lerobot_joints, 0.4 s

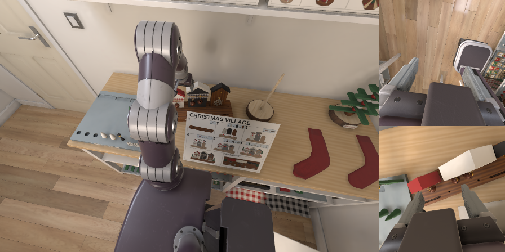R joints 86 18 24 99 -5 17 8, 84 -648 244, 0 -37 -93, -100 0 0, 79. L joints 48 18 25 104 0 33 -48, 300 453 209, 0 0 -100, 0 -100 0, 94. Torso joints 753. Base. Head -80 59. Camera -48 -67 833, 9 -51 -86, -98 -17 0
{"right_j1.pos": 86.3, "right_j2.pos": 17.8, "right_j3.pos": 24.5, "right_j4.pos": 99.1, "right_j5.pos": -4.9, "right_j6.pos": 17.0, "right_j7.pos": 8.2, "right_grip.pos": 84, "left_j1.pos": 47.9, "left_j2.pos": 17.7, "left_j3.pos": 25.0, "left_j4.pos": 104.4, "left_j5.pos": -0.1, "left_j6.pos": 32.9, "left_j7.pos": -47.8, "left_grip.pos": 100, "t1.pos": 753.0, "forward.pos": 0.0, "left.pos": 0.0, "turn_left.pos": 0.0, "pan.pos": -80.0, "tilt.pos": 58.9}

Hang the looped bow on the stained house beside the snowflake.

{"right_j1.pos": 71.3, "right_j2.pos": 20.6, "right_j3.pos": 27.4, "right_j4.pos": 92.9, "right_j5.pos": -21.5, "right_j6.pos": 19.2, "right_j7.pos": 37.9, "right_grip.pos": 84, "left_j1.pos": 47.9, "left_j2.pos": 17.7, "left_j3.pos": 25.0, "left_j4.pos": 104.4, "left_j5.pos": 0.0, "left_j6.pos": 32.9, "left_j7.pos": -47.8, "left_grip.pos": 100, "t1.pos": 752.9, "forward.pos": -0.1, "left.pos": 0.1, "turn_left.pos": 0.0, "pan.pos": -80.0, "tilt.pos": 58.9}
